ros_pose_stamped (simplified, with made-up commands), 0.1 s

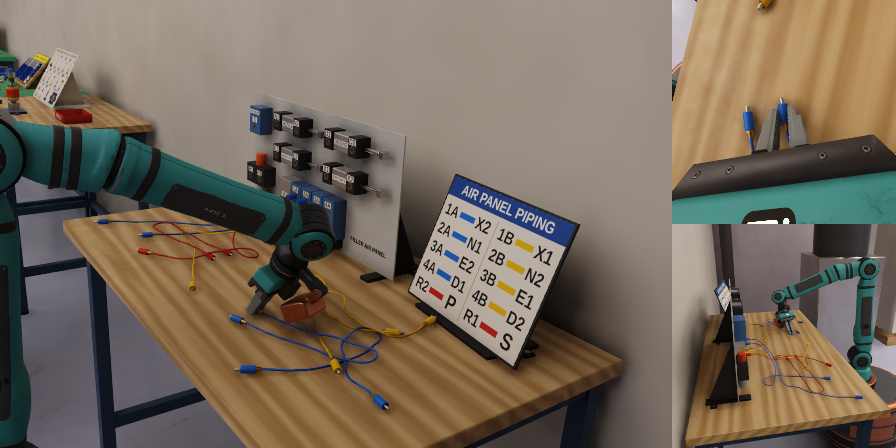R 537 122 17, -32 45 -84, 82 57 0, 12. Base. Camera 193 -1059 617, 38 87 -32, 92 -38 5
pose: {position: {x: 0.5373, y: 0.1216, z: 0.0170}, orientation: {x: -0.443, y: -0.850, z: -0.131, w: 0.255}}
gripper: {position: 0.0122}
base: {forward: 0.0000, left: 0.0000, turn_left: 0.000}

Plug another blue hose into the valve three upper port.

pose: {position: {x: 0.5378, y: 0.1227, z: 0.0471}, orientation: {x: -0.441, y: -0.851, z: -0.129, w: 0.254}}
gripper: {position: 0.0002}
